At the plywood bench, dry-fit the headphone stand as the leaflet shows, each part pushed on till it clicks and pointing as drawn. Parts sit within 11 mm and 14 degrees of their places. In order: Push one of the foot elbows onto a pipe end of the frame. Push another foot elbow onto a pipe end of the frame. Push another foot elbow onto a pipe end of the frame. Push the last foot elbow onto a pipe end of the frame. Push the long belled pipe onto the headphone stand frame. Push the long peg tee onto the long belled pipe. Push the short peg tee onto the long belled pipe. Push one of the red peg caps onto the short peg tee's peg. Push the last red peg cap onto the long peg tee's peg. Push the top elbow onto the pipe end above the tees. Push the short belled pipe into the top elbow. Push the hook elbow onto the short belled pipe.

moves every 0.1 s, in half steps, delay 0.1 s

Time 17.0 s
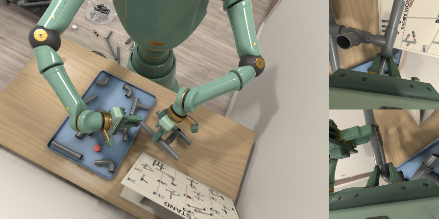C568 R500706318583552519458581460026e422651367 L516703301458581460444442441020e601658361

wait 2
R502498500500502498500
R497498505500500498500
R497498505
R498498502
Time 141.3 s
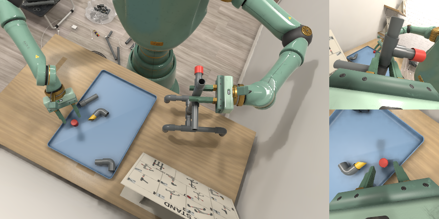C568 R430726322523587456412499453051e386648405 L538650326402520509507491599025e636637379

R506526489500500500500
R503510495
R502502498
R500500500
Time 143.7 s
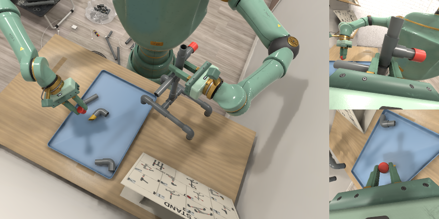C568 R450695326559577475421547461026e385642404 L523642350430517570571502571025e612636360

R593388521538504428500 L467528536493548504500e412498464
R590386517538504430500 L473526526495538503500e427496475
R587386516537504433500 L481520518497526503500
R585392514533504436500 L492510510
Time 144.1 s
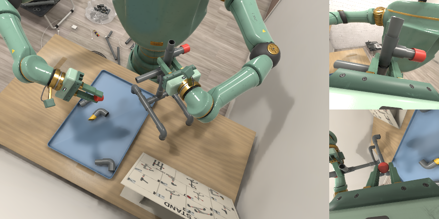C568 R467675330586549488449583479026e387644401 L517647356453518586588506547025e599636355

R579402514529504443500e513522485 L499502504498504500500
R567434516520502459500
R555464519513502477500 L500496502498500500500
R538488514506502489500
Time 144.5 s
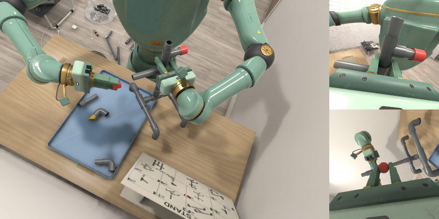C568 R485655333599513493487599499026e390649397 L516649357458518589591508542025e595636354

R523496511
hold
hold
R500500502
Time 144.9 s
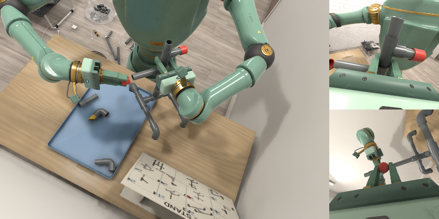C568 R489654335599510492490599501026e390650397 L516649357458518589591508542025e595636354

hold
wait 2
R505496505
R508492509500502502500
R510494510
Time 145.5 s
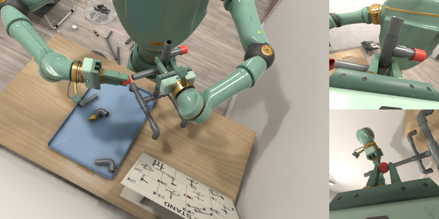C568 R490654336599511492489599501026e390650397 L516649357457518589591508542025e595636354

R508498509
R510500506
R512500508
R514500507
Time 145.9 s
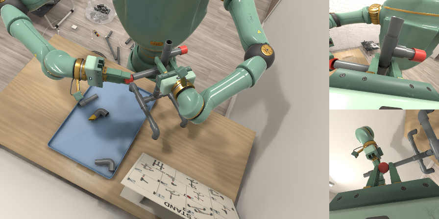C568 R492654337599511491489599501026e390650397 L516649357457518589591508542025e595636354

R512500508
R507500505
hold
hold
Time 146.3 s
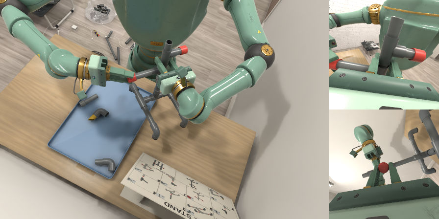C568 R494654338599511491489599501026e391650396 L516649357457518589590508542025e595636354

hold
R505500505
R510500506 L500500500
R512500508
R512500508
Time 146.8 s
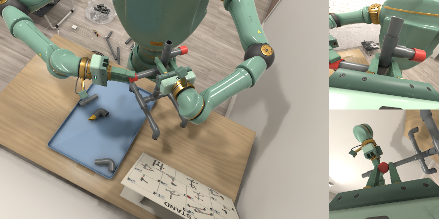C568 R495654338599511491489599501026e391650396 L516649357457518589591508542025e595636354

R516500507500500502500 L498498500498500500500
R518500506 L494496499497500503500
R518500508500498500500 L491496498
R521500512 L489498498497500505500
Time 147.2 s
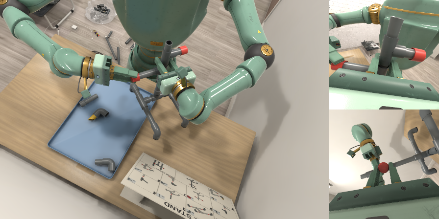C568 R497654339599512490488599501026e391650395 L516649357458519589591508542025e595636354

R521500512500496500500
R519498512
R510496510 L494498501498498500500
R502496508500498500500 L498500502500500498500
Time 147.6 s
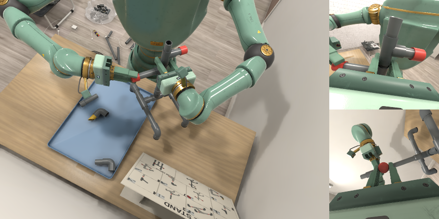C568 R497654339599512491488599501026e391650395 L516649357457518589590509542025e595636354

R497496505 L502500502501500496500
R496496501498500500500 L502500502
R496498499
hold
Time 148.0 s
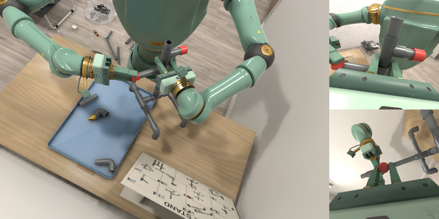C568 R496654339599512491488599501026e391650396 L516649357458519589591508542025e595636354

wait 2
R498498500
R500498502500500500520 L502500502498500500500
hold
R500500502 L500498500
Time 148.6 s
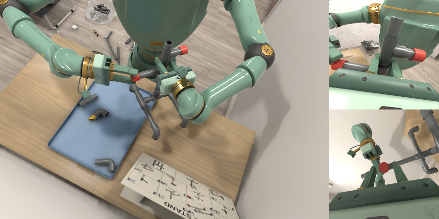C568 R496654339599512491488599502046e391650396 L516649357458519588591509542025e595636354

hold
R498498500
R490496502
R476496503
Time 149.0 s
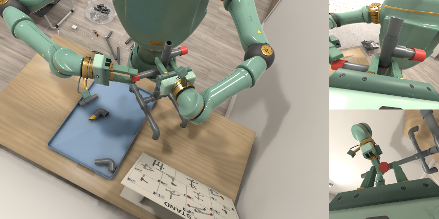C568 R496654339599512491488599502046e391650396 L516649357458519588591508542025e595636354

R456494505
R444494506500500502497 L498498502
R450502496499500506500 L495496505
R468518482495502513500 L486494511
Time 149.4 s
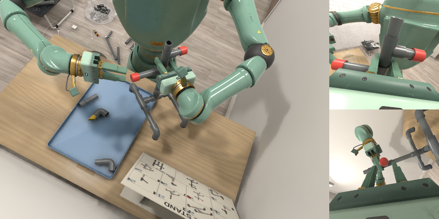C568 R486653340599513491487599502043e388648401 L516649357457519588591508542025e595636354

R483548459490506529500 L468492523
R490576435487508546500 L452490533
R492594418484510559500 L450490533
R491602410481512563500 L459492527
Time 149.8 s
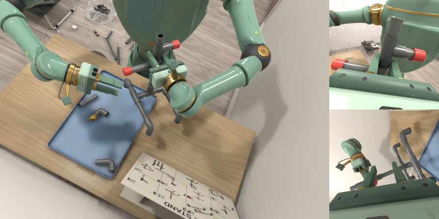C568 R483666329592536485463593496043e389646398 L508648362458519589591508541025e592637354

R490604406479514566500 L477494517
R488604404479514566500e552468427 L491496508
R486600405481514565500
R482598406480514568500
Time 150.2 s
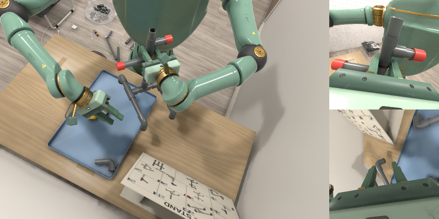C568 R480688309565570471425565489043e398641383 L504647365458519589591508541025e589637353

R482598406480514568500
R482594408479514566500
R484582417480512560500
R487566431482510549500
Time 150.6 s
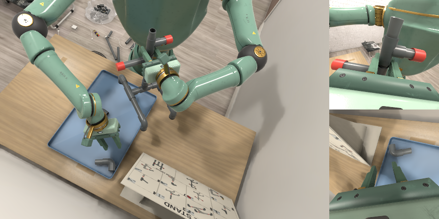C568 R475711287519587455402517492043e421639365 L504647365458519589591508542025e589637353

R493540457488508531500
R498520480494504518500
R499506494
hold
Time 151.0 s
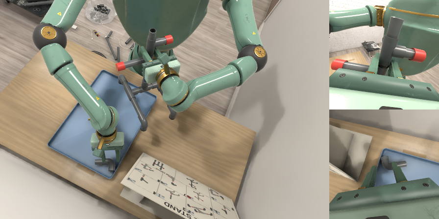C568 R474716280504586450400501495043e431641361 L504647365458519589591508542025e589637353

hold
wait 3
R501500504
hold
R500498502
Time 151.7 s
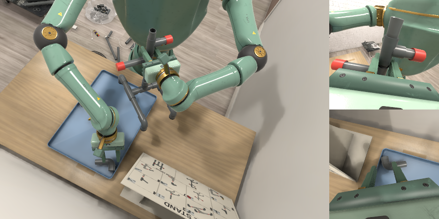C568 R474717281504586450400501495043e431642361 L504647365458519588591508542025e589637353

hold
hold
R501504494500502500500
R499512486
R499524476
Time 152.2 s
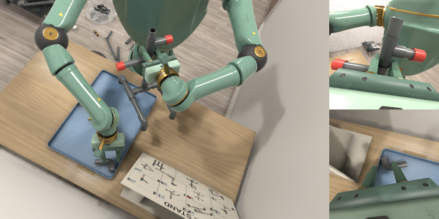C568 R474717280503586450400501495043e431642361 L504647365458519588591508542025e589637353

R500530469498502500500
R500532473
R500524482
R500514490
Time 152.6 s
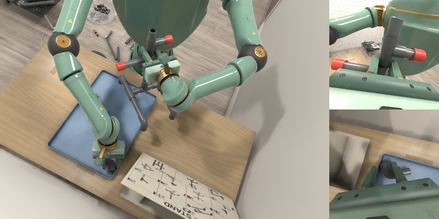C568 R474724274503586450400501496043e440649360 L504647365458519588591508542025e589637353

R497504497
R489500504
R477498509
R478498511
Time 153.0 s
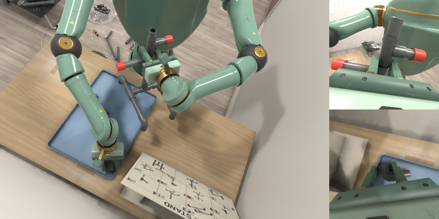C568 R472725274503586449400501496043e440649360 L504647365458519588591509542025e589637353

R484498512
R491502508
R497506503
R500514498
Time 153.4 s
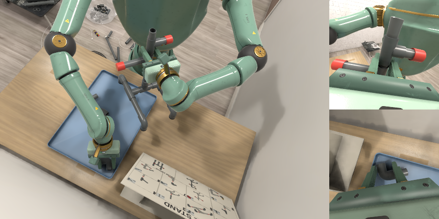C568 R469726275503586449400501496043e436649361 L504647365458519588591508542025e589637353

R501516496
R502512498
R500508500
hold
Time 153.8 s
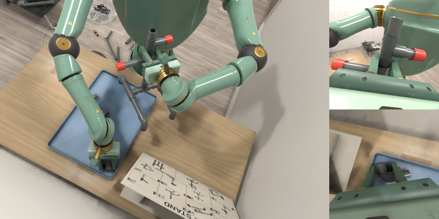C568 R469729274503586449400501496043e438651361 L504647365458519588591508542025e589637353

hold
R500498502500500500460
R500498502500500500460
R500498502500500500474
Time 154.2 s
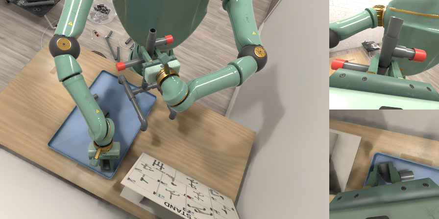C568 R469729274503586449400501496026e438652361 L504647365458519588591508542025e589637353

hold
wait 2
R500486500 L498494492502492498500
R500470500 L498490480505482497500
R500448502 L497486460509468494500e532496505
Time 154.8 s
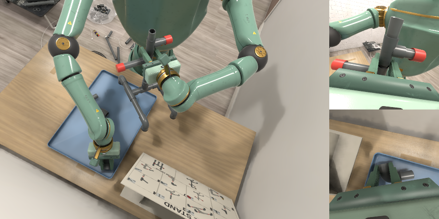C568 R469727274503586449400501496026e437650361 L503646363453518586588506547025e591638354

R500430502500498502500 L496482444512456491500
R498422502499490506500 L496482433514448489500
R498422502497478513500 L499484429516446488500
R497414503493462524500 L500486422516444488500
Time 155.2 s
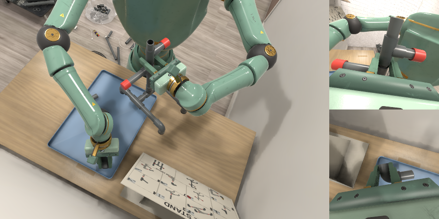C568 R469713275502586449400498491026e433643360 L502644351430515570570496571025e598637355

R495408505491450533500 L502488424516444488500
R497400505488442539500e477422507 L503492421516442488500e547488517
R501402506488438541500 L505494421516444488500e543482517
R506404507488438541500 L507498421516444488500e536480517
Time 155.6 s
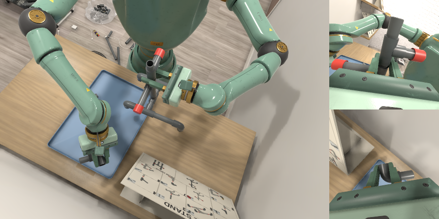C568 R469691275502582442418468452026e426624362 L503642332407516533530480593025e610635359

R508404509488438541500 L509502420516444488500e532476516
R514406509488440539500 L512502422516444488500e525470511
R519408510488438539500 L514506423516446488500e518462508
R521412512488438539500 L513504438512456491500
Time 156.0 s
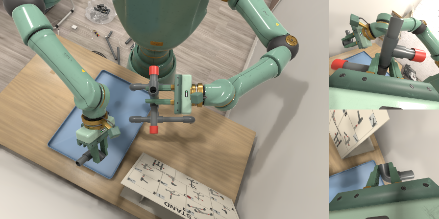C568 R472672277505578437460444427026e424611365 L505643315403522497490468594025e615630362

R523410511488438541500 L512504452510466492500
R530412514487438542500 L507502474507480494500
R534418515488438539500 L502498491
R538418516488438541500
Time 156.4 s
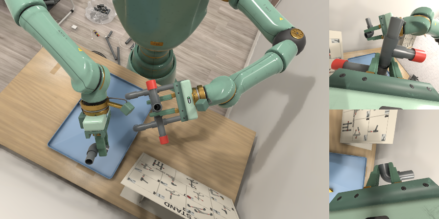C568 R478653280512574434514433427026e424600369 L506644308405526482474464590025e616625362

R539418518488438541500
R543422519488438539500
R547424520486438540500 L500498502502500500500
R552426522487438542500
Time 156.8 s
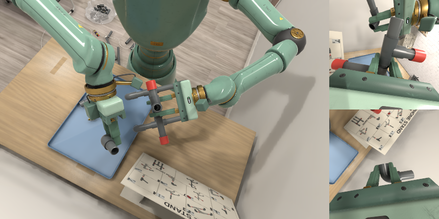C568 R485639283519574435557438446026e426594371 L506644308405526482474464590025e616625362

R554428523488438541500
R559430526488438541500
R561432526486438540500
R563436525486438540500
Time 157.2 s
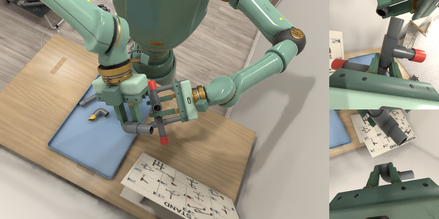C568 R499622288525575439592461491026e434586373 L506644308405526482473464590025e615625362

R563444527488440537500
R553466529490454531500
R537492527494468522500
R519512522496484511500
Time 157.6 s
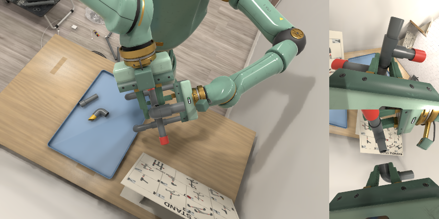C568 R510615294528578444595484526026e442583373 L506644308405526482474464590025e615625362

R508522517498494502500
R500516510
hold
hold
